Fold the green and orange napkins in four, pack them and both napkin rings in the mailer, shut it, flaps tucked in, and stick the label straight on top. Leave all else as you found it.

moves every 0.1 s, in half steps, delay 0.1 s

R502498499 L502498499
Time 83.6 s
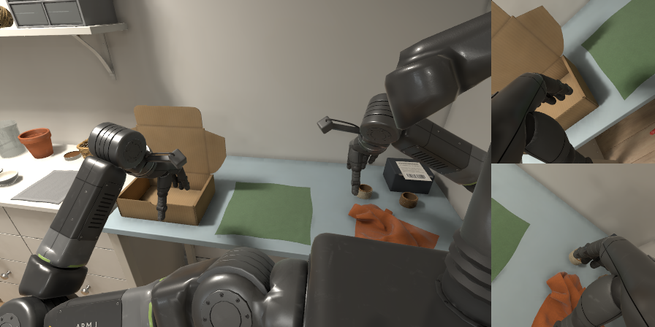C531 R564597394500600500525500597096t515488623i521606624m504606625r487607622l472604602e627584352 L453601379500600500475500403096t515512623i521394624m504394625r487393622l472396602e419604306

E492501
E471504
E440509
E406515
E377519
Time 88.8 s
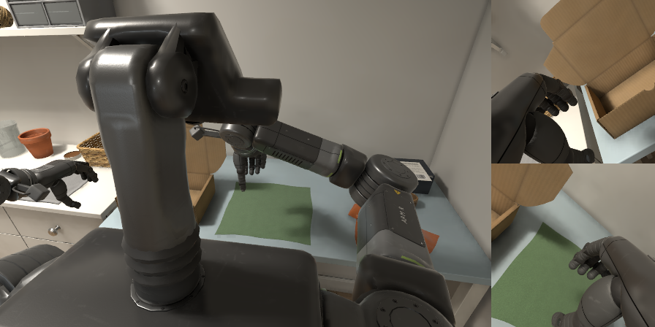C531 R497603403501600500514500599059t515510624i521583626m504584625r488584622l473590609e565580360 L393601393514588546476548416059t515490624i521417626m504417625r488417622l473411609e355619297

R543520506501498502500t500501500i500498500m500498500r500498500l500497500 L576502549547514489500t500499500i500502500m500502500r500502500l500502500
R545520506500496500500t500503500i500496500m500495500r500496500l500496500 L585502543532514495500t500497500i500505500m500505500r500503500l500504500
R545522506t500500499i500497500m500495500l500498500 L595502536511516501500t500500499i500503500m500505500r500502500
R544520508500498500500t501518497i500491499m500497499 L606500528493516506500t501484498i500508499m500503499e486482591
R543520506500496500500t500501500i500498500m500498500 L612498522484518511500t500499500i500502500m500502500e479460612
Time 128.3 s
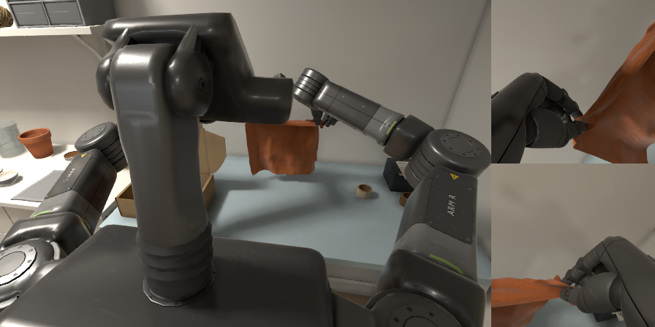C531 R553580446508592539564465568000t516540625i522553626m503548626r487547622l473549610e583564350 L503580456508591540450538422000t517456624i521442625m504449626r488452622l473449610e418569385

R494570464496500501500e522528489 L489570464496500501500e472532498
R489570449492500502500e525530486 L487570448492500500500e470532496
R489570441488500501500e521530488 L485570442488498501500
R489566434486500502500e521526486 L485566436486500502500
R487562433486500502500e519524486 L485562434485500504500
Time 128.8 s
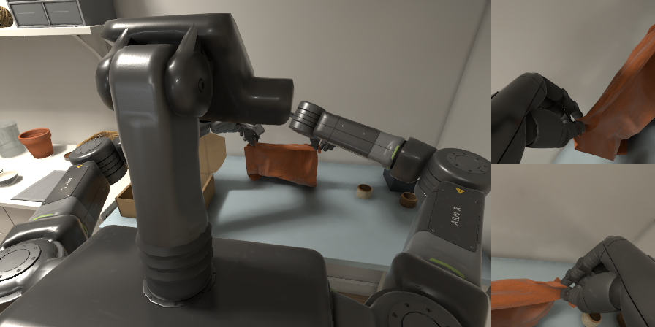C531 R551598437507593536565468569000t516540625i522553626m503548626r487547622l473549610e589572348 L501598447508593536450535421000t517456624i521442625m504449626r488452622l473449610e411578384

R486560431484500503500e517524487 L485560434485500504500
R488560429482502503500e517524487 L484560432484500503500
R488558429483502505500e515524487 L486556431484500503500
R488558429482500503500e513524488 L486558429483500505500
R485556427482500503500e511524488 L485556427481500506500
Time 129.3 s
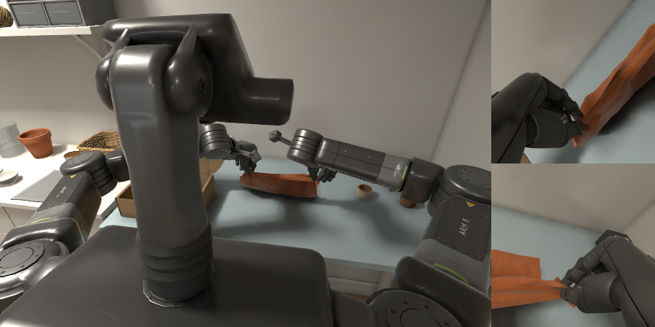C531 R547615419504597523566480572000t516540625i522553626m503548626r487547622l473549610e594578344 L497615429505597523449523417000t517456624i521442625m504449626r488452622l473449610e404585382

R485554427482500503500e509522489 L483554428480500504500
R486556425480500504500 L483554428482500503500
R485554427480500504500 L486552429484500503500
R485550427484500503500 L486550429485500504500
R487542433488500501500 L485542434487500504500
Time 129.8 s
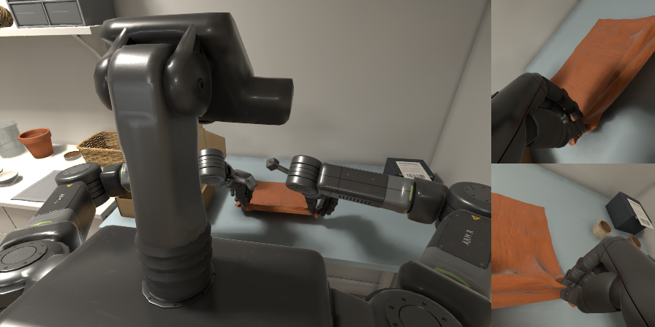C531 R543632397501600506566495575000t516541625i522553626m503548626r487547622l473549610e597586340 L493632407502600506449506414000t517456624i521442625m504449626r488452622l473449610e400593379

R491530446490500501500 L489532447490500503500
R494518464e503506497 L492520465
R497510482496500501500 L495508483
R498502494
hold
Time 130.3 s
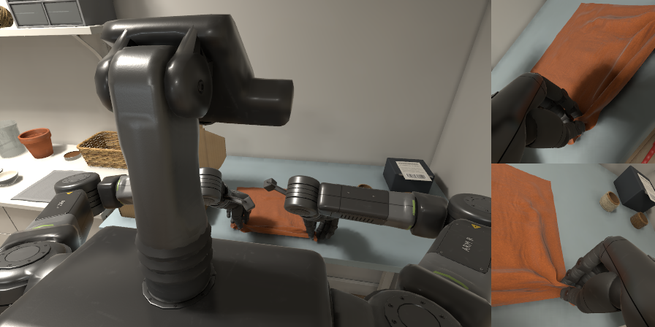C531 R541638387500600500566500575000t516541625i522553626m503548626r487547622l473549610e598589339 L491638397500600501449501414000t517456624i521442625m504449626r488452622l473449610e399596378

L499498498
L499498498
Lt499486495r500499500
Rt499507497i499498499m501504500r499507501l498506501 Lt499496498i500501499m500498499r499492501l498493501
Rt499489499i499514500m500516500r499521502l497520501 Lt498515500i500489500m500483500r499482502l498484501
Rt499476499i499521500m500525500r500528500l499528500 Lt498528500i500481500m500477500r499473500l499476500
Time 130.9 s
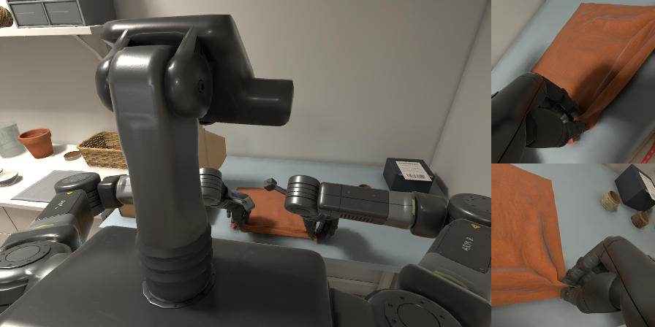C531 R541638387500600500566500575000t516540625i522555626m504553626r487555623l471556611e598588339 L491638398500600501449500414000t517457624i521439625m504445625r487444623l471443610e399596378

Rt499473500i499524499m500522500r500521500l501522499 Lt498531500i500481500m500482500r501480500l500480500
R499496498t499482500i500515499m501516499r501509498 L499496498t499519500i500489500m500486500r501489499
Rm501509499r501506499l502506499 Lt500507500r501494499l501492499
Rt500499500l501504499 Lt500501500
Rm500502500
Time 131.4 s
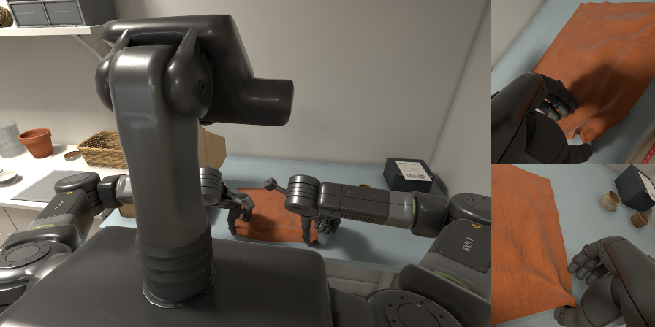C531 R541638387500600500566500575048t515515624i521578625m504578625r488577622l472580609e598588339 L491638398500600501449500414048t515485625i521422625m504422626r488422622l472420610e398596378

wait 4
L499496498
R499494498
R499488498
R499478498
R498460501e499472504
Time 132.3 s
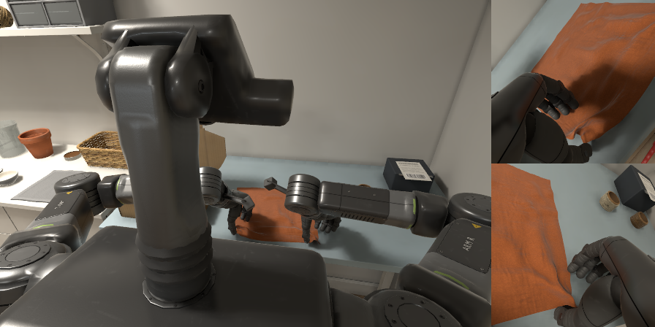C531 R541637387500600500566500575048t515515625i521578625m504579625r488579622l472581609e598588339 L491638398500600501449500414048t515485624i521422625m504421626r488421622l472419609e398596378

R499446502500496500500e502450501
R498448515502482499500e505450496
R500460527500468500500e514468485 L499498498
R498476544500452500500e517488480 L499492498
R497486555500440500500e519504478 L500480500
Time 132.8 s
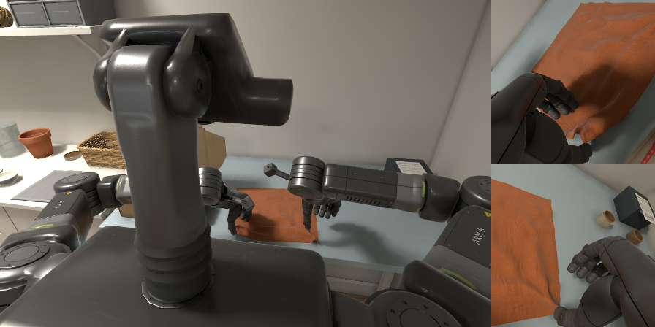C531 R541626392500600500553500585048t515515625i521578625m504579625r488579622l472581609e600578337 L491638397500600501449500414048t515485624i521422625m504421626r488421622l472419609e399595378

R498492557500434500500 L499466498
R499492554502438499500 L498454501e502470506
R500494542502452499500 L495452512498494501500
R498496528502468499500 L490456530498484499500
R498498513502484501500 L483468551499472498500
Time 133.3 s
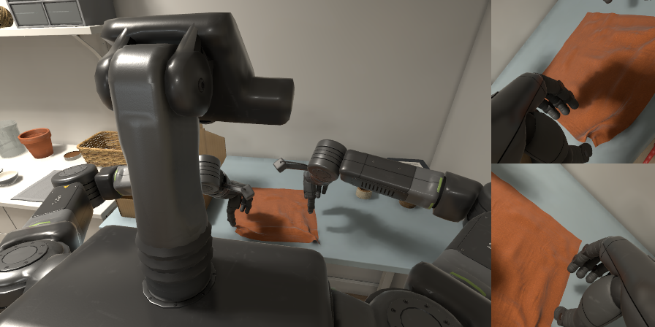C531 R541624405501600500505500600048t515515625i521578625m504579625r488579622l472581609e603579333 L490628400500600500452500413048t515485624i521422625m504421626r488421622l472419609e399589380

L480480566500464500500
R499498498500500500500 L482488559500468500500
R499498498 L486492539500478500500
L491496519500488500500
hold
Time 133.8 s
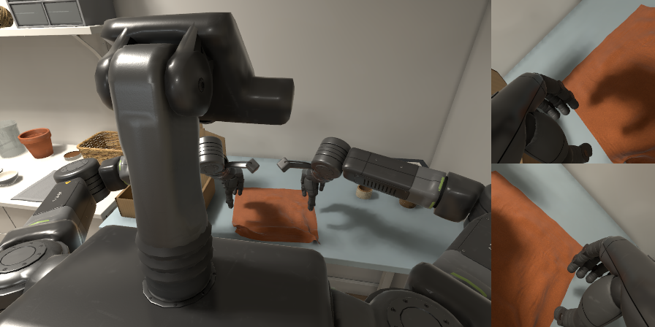C531 R540624406500600500500500600048t515515625i521578625m504579625r488579622l472581609e603579333 L486625412501600499474499404048t515485624i521422625m504421626r488421622l472419609e401588381

L499498498
hold
R500500500 L500500500
R503512503500502500500 L504512507501502502500
R504528507 L508528514501504502500
R507546510501506502500 L512546521502506499500e511516501
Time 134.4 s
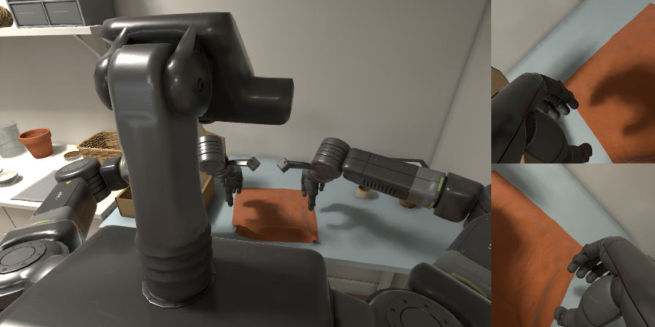C531 R541625407501600500501500600048t515515625i521578625m504579625r488579622l472581609e603580333 L486625414500600499475499403048t515485624i521422625m504421626r488421622l472419609e402588381

R510556514501506502500 L515554525502506499500
R509554510500506500500 L511554518502504499500
R503544503 L505542509502502499500
R500528500 L500528500
R498516499 L499516498
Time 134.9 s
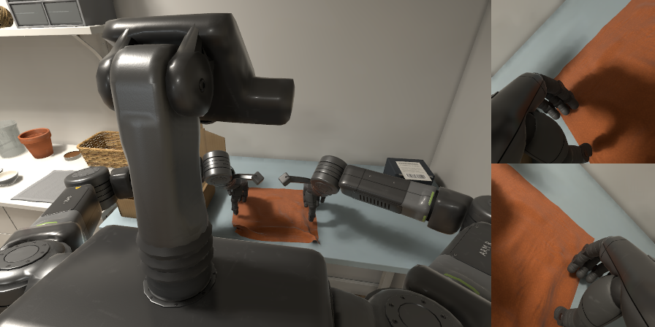C531 R543639410500600500505500600048t515515625i521578625m504579625r488579622l472581609e602587333 L489639419499600500471500404048t515485624i521422625m504421626r488421622l472419609e404594380

R498506499 L499508496
hold
L499508498
Lm500501500
Rt501504500i500497500m500498500r500497500l500496500 Lt501497500i500503500m500503500r500503500l500502500
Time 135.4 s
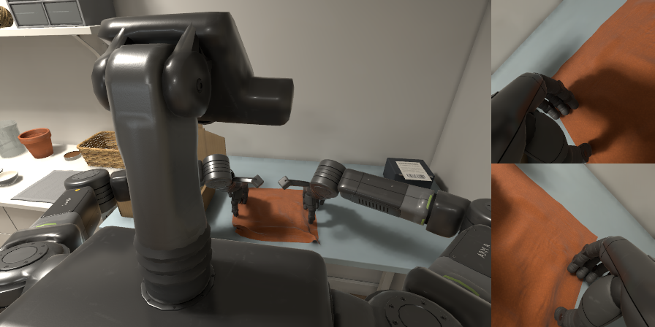C531 R543640410500600500505500600048t514515624i521578625m504578625r488579622l472581609e602587334 L490640419500600501471501404048t514485624i521422625m504422625r488421622l472419609e404595380

R499508498498500501500t501506500i500495500m500496500r500495500l500494500 L499508498498500501500t501494500i500505500m500505500r500505500l500504500
R499508498496500501500m500496500r500495500l500494500 Lt501495500l500505500
Ri500495500m500496501r500495500l500494500 Lt501495500i500505500m500505500r500505500l501505500
R499508496t500505500i500495500m500496501r500495500l500494500 Lt501495500i500505500m500505500r500505500l501505500
Rt500504500i500495500m500496501r500494500l500494500 Li500505500m500505500r500505500l500505500
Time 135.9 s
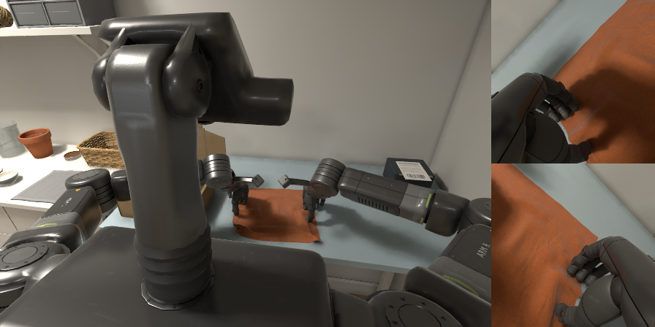C531 R543640410499600499505501600038t515520624i521573625m504573625r488572622l472572609e602587334 L490640419500600500471500404039t514482624i521427625m504428625r488428622l473426609e404595381

R498508494t500504500i500495500m500496500r500494500l500495500 L499508496i500505500m500505500r500505500l500505500
Rt500505500i500495500m500495500r500494500l500495500 Lt500495500i500505500m500505500r500505500l500504500
R499508496t500505500i500495500m500496500r500494500l500495500 Lt501495500i500505500m500505500r500505500l500505500
Rt500506500i500495500m500496501r500494500l500495500 Lt501494500i500505500m500505500r500505500l500505500
Rt500506500i500494500m500496501r500494500l500495500 Lt501494500i500505500m500505500r500505500l500505500
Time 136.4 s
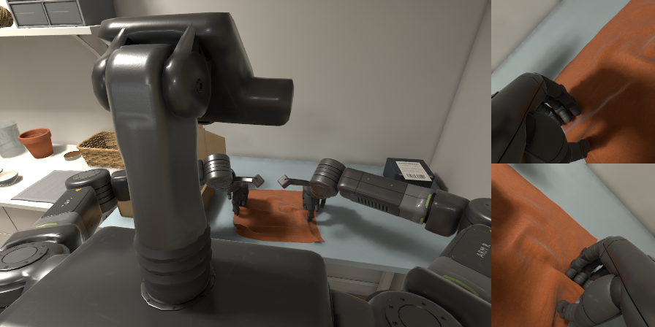C531 R542640410499600499505501600027t514525625i521567626m504567625r488562622l472564609e602587334 L490640419500600500471500404029t514479625i521434625m504436625r488436622l472433609e404595381

R499508498t501506500i500494500m500495500r500494500l500495500 Lt501494500i500505500m500505500r500505500l500506500
Rt501506500i500494500m500495500r500494500l500495500 L499508498t501493500i500505500m500505500r500505500l500506500
R499508496t501507500i500494500m500495500r500494500l500495500 Lt501493500i500505500m500505500r500505500l500506500
Rt501507499i500494499m500495500r500494500l500495500 Lt501492500i500505500m500505500r500505500l500506500
Rt500507499i500494499m500495500r500494500l501495500 Lt501491499i500505500m500505500r500505500l500506500
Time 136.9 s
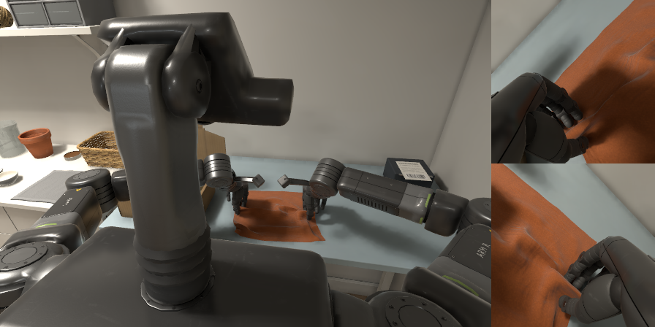C531 R542640410499600499505501600013t515531625i521560626m504560625r488554622l472557609e602587334 L490640419500600500471500404019t514475625i521441625m504442625r488443622l472441609e405595381

Rt500507499i500494500m500495500r500494499l501495500 Lt501490499i500505500m500505500r500505500l500506500
Rm500496500l500495500 Lt501490499i500506500m500505500r500505500l501506500
R499508498t501505500i500496500m500496500l500496500 Li500506500m500505500r500505500l501505500
Rt500505500i500495499m500496500r500499500 L499508496t501494500i500506499m500505500r500505500
R499506496i500495499m500496500 Lt500495500i500506499m500504500
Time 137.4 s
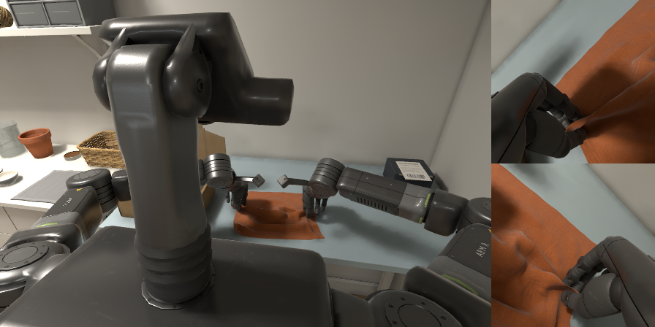C531 R542640410499600499505501600000t514537625i521552625m504553625r488547621l472550609e602587334 L490640419500600500471500404000t515464624i521449626m504450625r488450622l473450610e405595381

R498502499t501500500m500495500 L499502496t500494500
R498496499i500495499m500495500 L499496496t501495498
R497482497t501508498i499497499m500499499e501486502 L501484496t502488496i499508497m501505498
R494468495502500499500t502515496i499495498m500499498e501480502 L503468495t502482494i498510496m501506497
R495458497t502520494i499493497m500498498 L503458497t502481494
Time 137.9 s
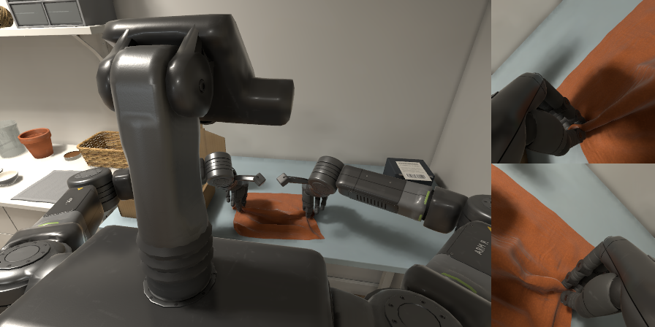C531 R542638410500600498505502600000t514537625i521550626m504549625r488547621l472549609e601586335 L491638419500600500471500404000t515464625i522452625m504452626r488453622l473451610e405594381

R495460497502500499500 L503462497
R496470499t502517494 L501472498
R498480499502500499500 L501480498
Ri498490496 L499490498502500499500
hold
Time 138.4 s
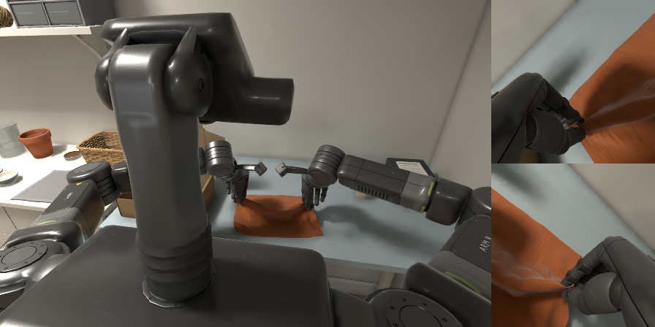C531 R541630410500600500505500600000t514540625i522552626m504551626r488547621l472549609e602583335 L492630419500600500471500404000t514463625i520451625m504453626r488453622l473451610e406590382

hold
R498498499
hold
R499496498 L499496498
R500486500 L498486501
R501472502 L499472502
R501452504 L497452505e504472505
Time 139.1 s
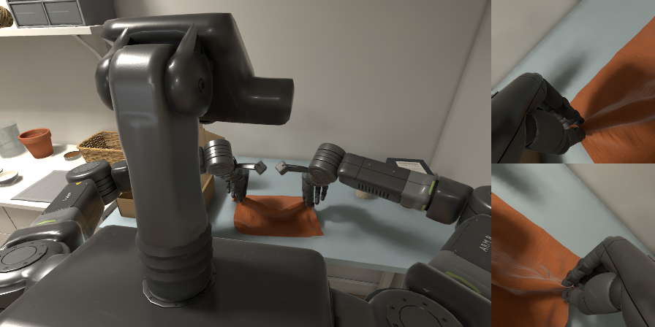C531 R541629410500600500505500600000t514540625i521552626m504551626r488547621l472549609e602582335 L491629419500600501471501404000t514463625i520451625m504453626r488453622l473451610e406590382

R503436503 L497434505e504462505
R504424505 L496424507e506458505
R504420505 L498422507498500501500
R504424505 L496424507
R503434503e495468504 L497432505
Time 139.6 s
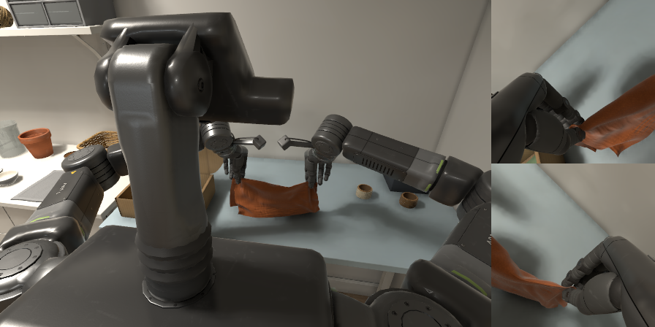C531 R542611412500600500505500600000t514540625i521552626m504551626r488547621l472549609e601575336 L491611421500600500471500404000t514463625i520451625m504453626r488453622l473451610e407581383

R502464499 L496464499
R500496492 L496498493
R496534480 L492534481
R494556471 L492556471
R493566462 L491566461
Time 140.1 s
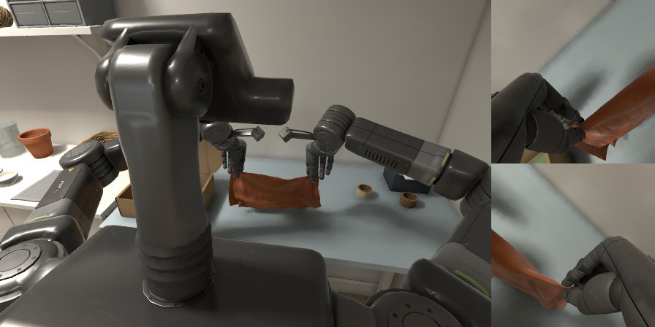C531 R542609410500600500505500600000t514540625i521552626m504551626r488547621l472549609e601572335 L490609419499600500471500404000t514463625i520451625m504453626r488453622l473451610e407578383

R493562454 L491562455
R491560448 L491560448e481528491
R491560446 L491560446
R488558445498500501500 L490556445
R488554443e511520482 L490554443
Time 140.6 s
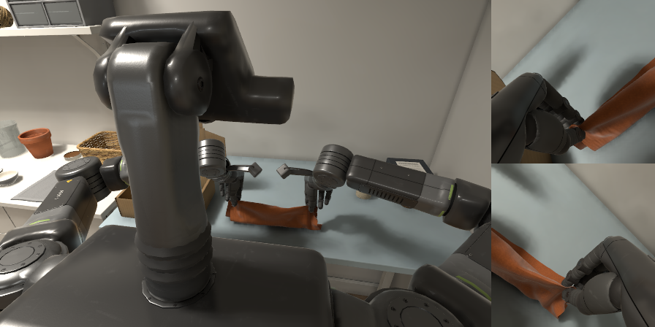C531 R540628396500600500505500600000t514540625i521552626m504551626r488547621l472549609e606582329 L487628405500600500471500404000t514463625i520451625m504453626r488453622l473451610e401589380

R490550443 L490550443
R491544446 L489544447
R492532459 L492532457
R494520473 L494520471
R496508485 L496510485
